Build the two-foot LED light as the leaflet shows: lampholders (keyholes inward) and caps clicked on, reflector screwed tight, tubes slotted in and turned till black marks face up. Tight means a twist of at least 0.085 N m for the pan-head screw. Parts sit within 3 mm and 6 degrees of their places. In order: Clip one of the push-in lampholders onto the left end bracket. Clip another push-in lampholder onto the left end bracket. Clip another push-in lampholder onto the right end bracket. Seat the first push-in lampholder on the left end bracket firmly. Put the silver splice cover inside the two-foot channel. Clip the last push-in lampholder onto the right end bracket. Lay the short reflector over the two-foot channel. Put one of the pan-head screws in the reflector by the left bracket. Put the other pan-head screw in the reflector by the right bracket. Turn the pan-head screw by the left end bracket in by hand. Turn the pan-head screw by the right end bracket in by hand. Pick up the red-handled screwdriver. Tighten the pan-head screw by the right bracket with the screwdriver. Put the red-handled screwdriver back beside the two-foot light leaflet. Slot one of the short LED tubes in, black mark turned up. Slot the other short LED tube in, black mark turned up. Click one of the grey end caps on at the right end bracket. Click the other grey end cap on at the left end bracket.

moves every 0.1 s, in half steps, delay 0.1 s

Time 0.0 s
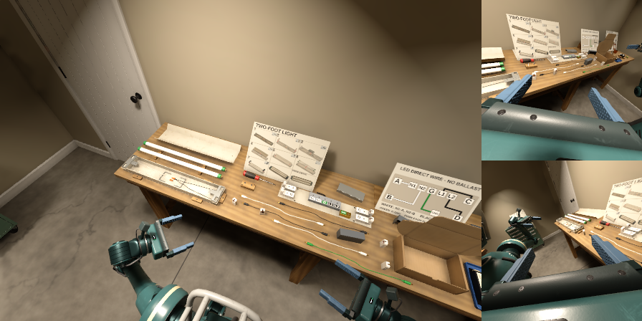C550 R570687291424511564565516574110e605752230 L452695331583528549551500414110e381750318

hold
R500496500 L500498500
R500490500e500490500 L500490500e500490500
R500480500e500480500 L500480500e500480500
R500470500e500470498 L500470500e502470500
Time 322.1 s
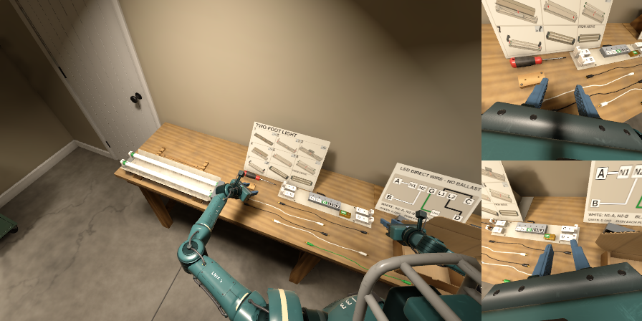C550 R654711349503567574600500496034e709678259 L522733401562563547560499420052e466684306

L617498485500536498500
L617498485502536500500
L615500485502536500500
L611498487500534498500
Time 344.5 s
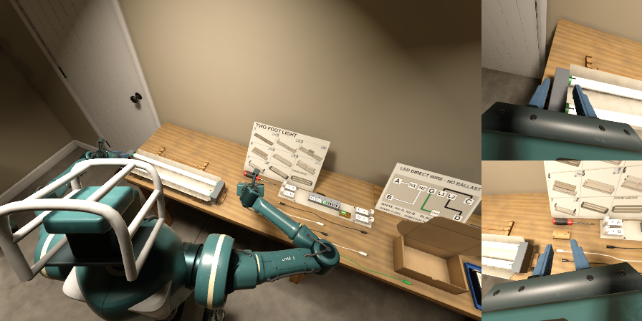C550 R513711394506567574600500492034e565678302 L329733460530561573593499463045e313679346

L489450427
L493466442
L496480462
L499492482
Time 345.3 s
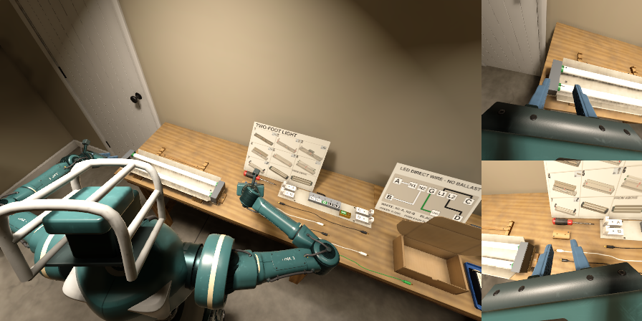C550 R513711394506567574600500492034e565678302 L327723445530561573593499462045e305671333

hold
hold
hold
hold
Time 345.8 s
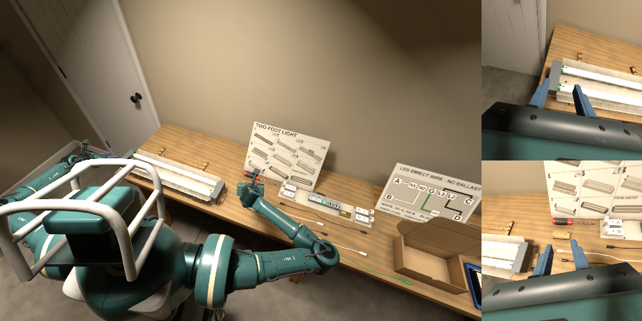C550 R513711394506567574600500492034e565678302 L327723445530561573593499462045e305671333

done
